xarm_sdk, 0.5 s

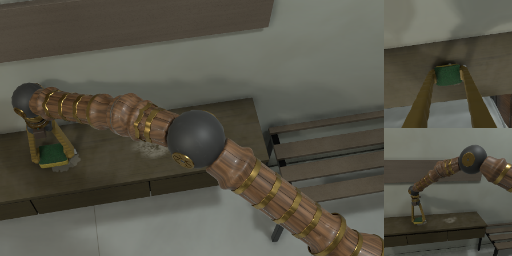R 749 861 23, -1 0 -100, -3 -100 0, 81. Camera -143 636 1686, 47 -12 -87, -21 -98 2
arm.set_servo_cartesian([749.4, 861.0, 22.9, 179.7, 0.3, -1.6])
arm.set_gripper_position(495)

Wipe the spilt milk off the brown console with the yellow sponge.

arm.set_servo_cartesian([754.9, 790.7, 20.3, 180.0, 0.1, -1.6])
arm.set_gripper_position(487)
